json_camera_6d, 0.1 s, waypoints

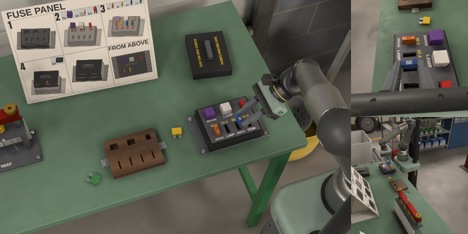R 198 1 1469, -71 55 44, -33 -81 48, 28. Camera 2161, 2 -52 -86
{"arm": {"position": [0.198, 0.001, 1.469], "rotation": [-0.619, -0.200, -0.759, -0.329, -0.812, 0.482], "gripper": 0.028}}

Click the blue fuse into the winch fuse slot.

{"arm": {"position": [0.198, 0.005, 1.476], "rotation": [-0.619, -0.195, -0.760, -0.331, -0.813, 0.479], "gripper": 0.018}}
